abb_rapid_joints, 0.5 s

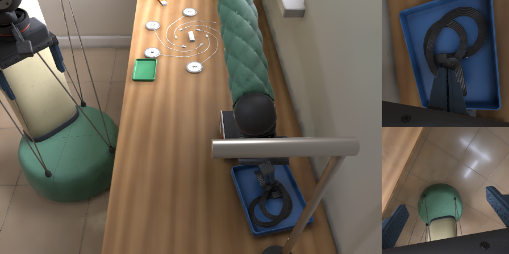R joints 81 55 -82 130 86 -94 74, 593 -197 285, 0 0 -100, 0 -100 0, 110. L joints 82 15 -105 55 75 -63 -11, 1054 82 72, 30 10 -95, -81 -49 -31, 0. Torso joints 789. Camera 1227 -378 792, -45 47 -76, 73 69 0
T_ROB_R: MoveAbsJ [81.0,54.8,-82.0,129.6,85.9,-93.8,74.4], vmax, fine, tool0;
T_ROB_R: g_MoveTo 110.0;
T_ROB_L: MoveAbsJ [82.1,14.7,-105.0,55.0,75.4,-62.9,-11.5], vmax, fine, tool0;
T_ROB_L: g_MoveTo 0.3;
Set_torso [788.8];

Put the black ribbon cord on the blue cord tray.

T_ROB_R: MoveAbsJ [81.1,54.6,-81.9,129.6,86.0,-93.9,74.5], vmax, fine, tool0;
T_ROB_L: MoveAbsJ [77.1,12.3,-102.5,49.0,70.7,-44.2,-10.5], vmax, fine, tool0;
T_ROB_L: g_MoveTo 0.0;
Set_torso [787.8];
